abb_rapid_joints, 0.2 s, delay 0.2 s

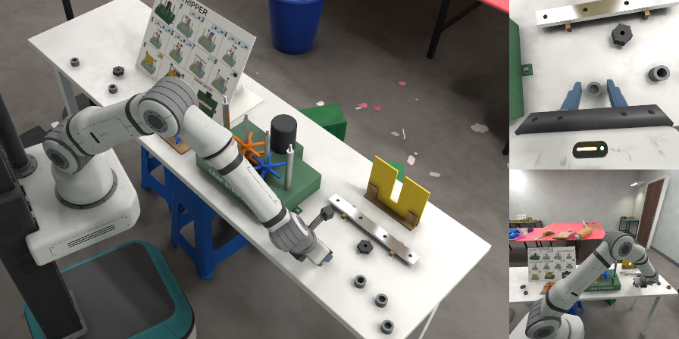R joints 56 45 93 51 40 73, 504 -466 24, 53 10 -84, 18 -98 0, 46. Torso joints 431. Base. Camera -46 -1087 1252, 33 57 -75, 87 -49 1
MoveAbsJ [56.3,45.1,92.9,51.1,39.8,73.4], vmax, fine, tool0;
g_MoveTo 45.6;
Set_torso [430.8];
Set_base [0.0,0.0,0.0];

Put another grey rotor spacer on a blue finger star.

MoveAbsJ [56.3,45.1,92.8,51.0,39.9,73.5], vmax, fine, tool0;
g_MoveTo 16.6;
Set_base [0.2,0.0,0.0];
